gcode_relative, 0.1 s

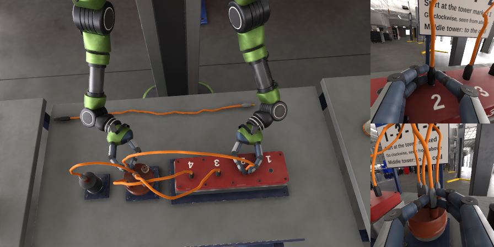R 517 -173 141, 97 26 2, 26 -97 2, 11, tips 0 -14 143, 12 14 146, -12 14 145. L 552 221 136, 97 -25 -7, -25 -97 -5, 10, tips 0 13 145, 12 -14 146, -12 -15 146. Base. Camera 780 28 1040, -41 0 -91, 6 100 -3

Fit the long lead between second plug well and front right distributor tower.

T1 G91 G1 X0.1 Y0.2 Z-1.0 A0.0 B0.0 C0.0 S0.0
T1 M100 (thumb) 0.0 3.5 -2.6
T1 M100 (index) 0.0 1.8 2.0
T1 M100 (middle) 0.0 2.5 2.6
T2 G91 G1 X-0.2 Y-0.4 Z-0.9 A0.0 B0.0 C0.0 S0.0
